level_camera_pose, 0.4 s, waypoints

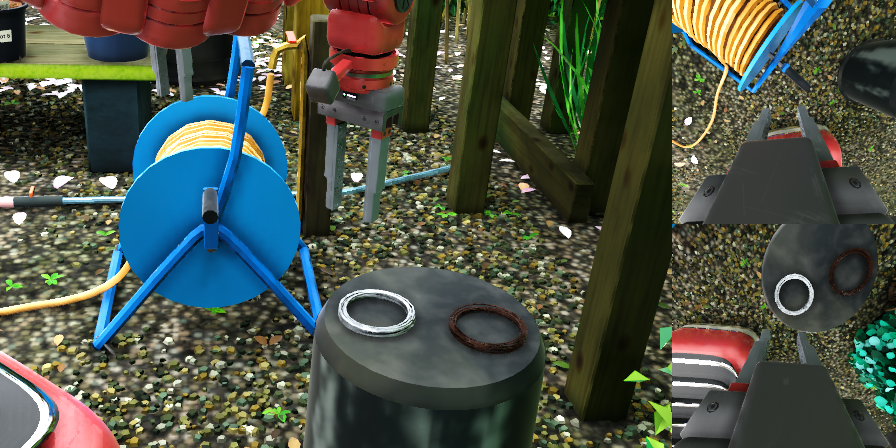R 39 369 788, 0 100 0, 82 0 -58, 38. L -217 359 1125, 7 100 -1, 80 -6 -59, 38. Camera 857, 3 45 89, 100 -6 0
R510592447500600500582500442038 L446590531507600499580494441038

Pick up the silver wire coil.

R523611447500600500582500442038 L455594514549586487559456432038
